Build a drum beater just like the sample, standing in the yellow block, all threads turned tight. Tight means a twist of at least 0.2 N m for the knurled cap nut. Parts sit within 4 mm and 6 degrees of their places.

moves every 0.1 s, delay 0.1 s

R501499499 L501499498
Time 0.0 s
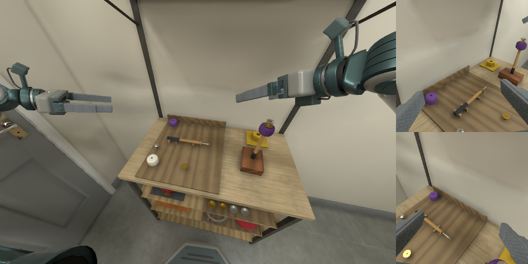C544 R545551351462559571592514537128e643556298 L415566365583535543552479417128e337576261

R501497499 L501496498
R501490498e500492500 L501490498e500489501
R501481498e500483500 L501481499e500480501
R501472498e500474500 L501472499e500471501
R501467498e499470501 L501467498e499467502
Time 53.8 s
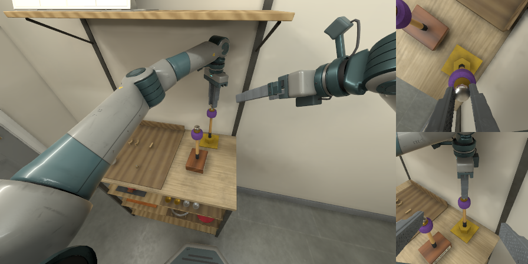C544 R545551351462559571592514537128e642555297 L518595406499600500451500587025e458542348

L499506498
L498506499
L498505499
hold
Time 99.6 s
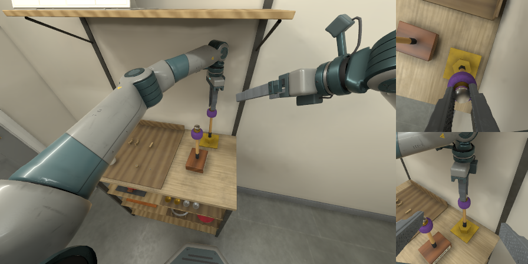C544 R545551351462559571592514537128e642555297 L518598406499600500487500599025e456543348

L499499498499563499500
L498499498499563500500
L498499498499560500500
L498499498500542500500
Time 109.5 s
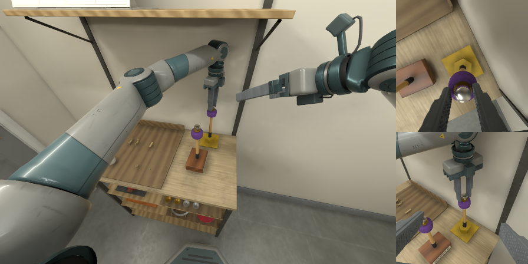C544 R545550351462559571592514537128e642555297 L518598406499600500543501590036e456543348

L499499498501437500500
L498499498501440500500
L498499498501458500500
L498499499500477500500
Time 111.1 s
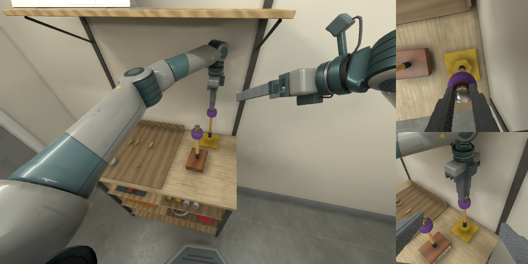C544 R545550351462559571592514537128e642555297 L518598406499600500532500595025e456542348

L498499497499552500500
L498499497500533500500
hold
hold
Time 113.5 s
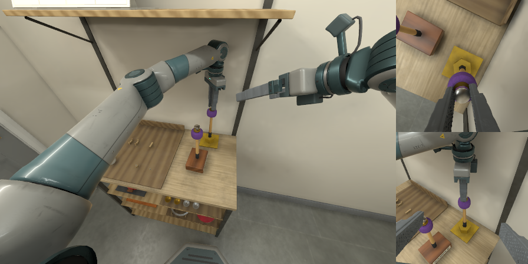C544 R545550351462559571592514537128e642555297 L518598406499600499470500596026e456543348

L499499498500563500500
L499499498500564500500
L499499498500564499500
L499499498499560499500
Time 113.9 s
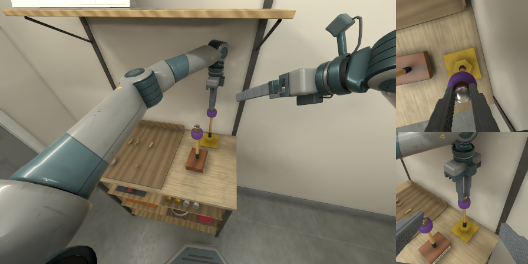C544 R545550351462559571592514537128e642555297 L518598406499600500540500592025e456543348

L498499498499543500500
hold
L499499498500509500500
hold
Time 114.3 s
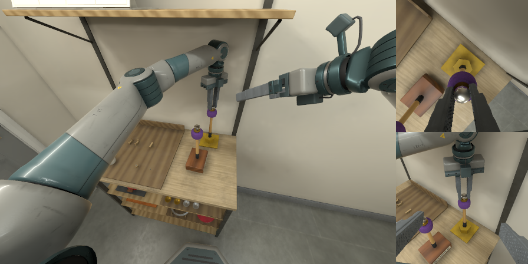C544 R545550351462559571592514537128e642555297 L518598406499600500581501558025e456542348

hold
hold
L498499498500488500506
L498499498500478500500
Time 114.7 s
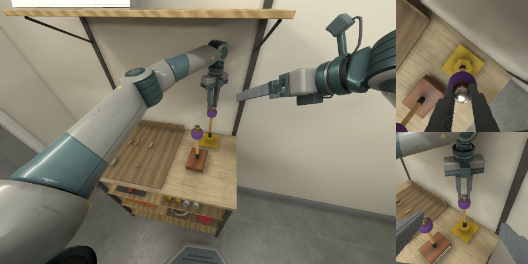C544 R545550351462559571592514537128e642555297 L518598406499600500583501556025e456542348

L498499498500478500500
hold
hold
hold
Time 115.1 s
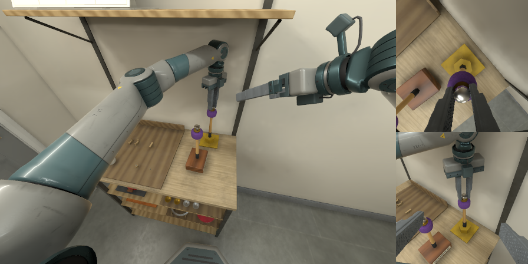C544 R545550351462559571592514537128e642555297 L518598406499600499569501572026e456543348

hold
L499499498
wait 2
L499499498500499500539
hold
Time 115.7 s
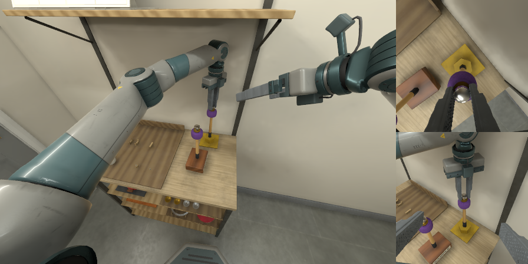C544 R545550351462559571592514537128e642555297 L518598406499600499569501573026e456543348

hold
hold
L498495498
L498489496
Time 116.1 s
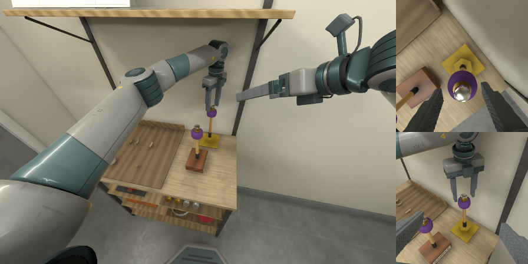C544 R545550351462559571592514537128e642555297 L518598406499600499568501573065e456543348

L498484490502500499500
L498483482505500499500
L498486474509501500500
L498491470515501500500
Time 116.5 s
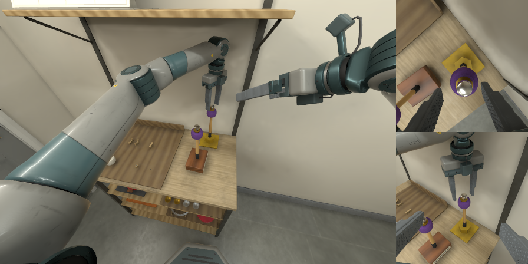C544 R545550351462559571592514537128e641555297 L518594403499600501568499573065e453541348

L498494468519500500500e461504502
L498496465522500500500e465503501
L499496461524500499500
L499496462521500499500
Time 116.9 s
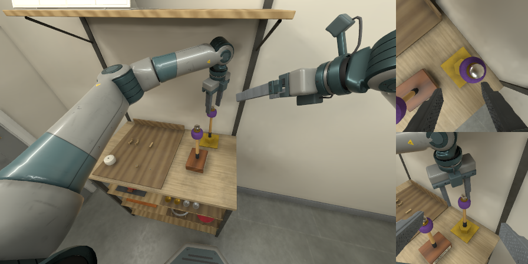C544 R545550351462559571592514537128e642555297 L518592393499598522568485571065e440541349

L499496468515500499500
L498498478508500500500
hold
hold
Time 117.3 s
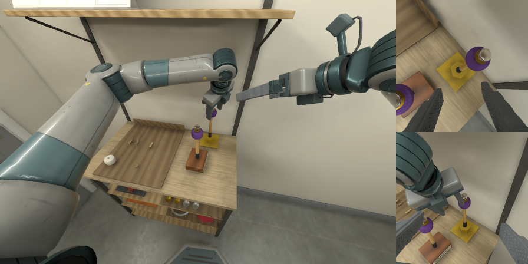C544 R545550351462559571592514537128e642555298 L518590383500591542568469566065e434540349

L499499499
hold
hold
hold
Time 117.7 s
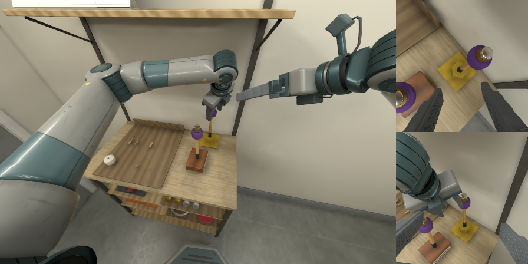C544 R545550351462559571592514537128e642555297 L517591382499591542568470566065e434540349

hold
hold
hold
hold
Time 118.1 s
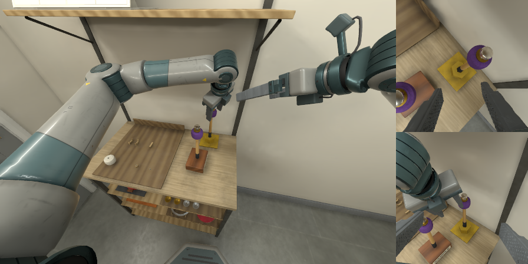C544 R545550351462559571592514537128e642555297 L518591382499591542568470566065e434540349

hold
hold
hold
hold
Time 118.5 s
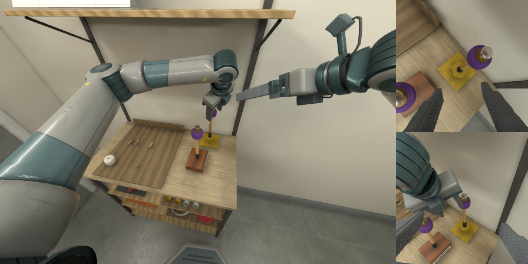C544 R545550351462559571592514537128e642555297 L518591382499591542568470566065e434540349

done
